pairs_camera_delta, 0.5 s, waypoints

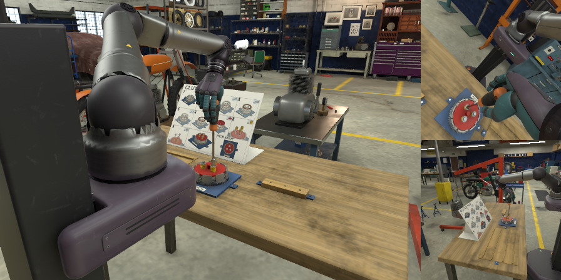R 11 -78 943, 0 94 34, -34 32 -88, 36, tips 15 21 124, 24 73 125, 6 73 125, -10 41 63, -21 39 57. Base. Camera 489, 0 -94 -34

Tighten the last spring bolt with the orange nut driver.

position x=-1 y=+0 z=+0 rotation rx=+0.3 ry=-60.6 rz=-21.8 grip=-1 thumb thumb_x=+0 thumb_y=+0 thumb_z=+0 index index_x=+0 index_y=-1 index_z=+0 middle middle_x=+0 middle_y=+0 middle_z=+0 ring ring_x=+0 ring_y=+0 ring_z=+3 little little_x=+1 little_y=-1 little_z=+2
